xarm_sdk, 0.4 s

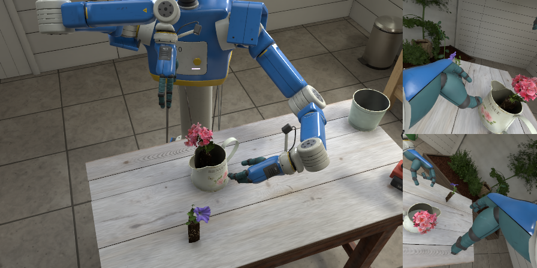R 442 6 340, 0 0 -100, 100 0 0, 96, tips 15 -12 123, 21 106 124, 4 106 125. L 575 222 170, -47 -63 -61, -80 60 -1, 30, tips 16 -16 124, 15 -78 126, 7 -43 74. Base. Camera 1280 200 1031, -69 -9 -71, -12 99 0
right.set_servo_cartesian([442.4, 5.6, 339.5, -179.9, 0.1, 90.0])
right.set_gripper_position(850)
right.move_thumb(15.0, -12.0, 123.1)
right.move_index(21.2, 105.6, 124.3)
right.move_middle(4.0, 106.3, 125.3)
left.set_servo_cartesian([574.7, 221.9, 170.4, -179.4, -52.2, -127.4])
left.set_gripper_position(263)
left.move_thumb(15.5, -15.8, 124.2)
left.move_index(15.3, -77.6, 125.5)
left.move_middle(6.7, -43.5, 74.0)
base.move(0.0, 0.0, 0.0)

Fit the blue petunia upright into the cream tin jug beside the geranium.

right.set_servo_cartesian([442.4, 5.5, 339.6, -179.9, 0.1, 90.0])
left.set_servo_cartesian([667.2, 231.0, 173.5, -179.5, -55.5, -114.4])
left.set_gripper_position(264)
left.move_thumb(15.6, -15.5, 124.2)
left.move_index(15.3, -77.4, 125.5)
left.move_middle(6.7, -43.5, 74.2)
base.move(0.0, 0.2, 0.0)
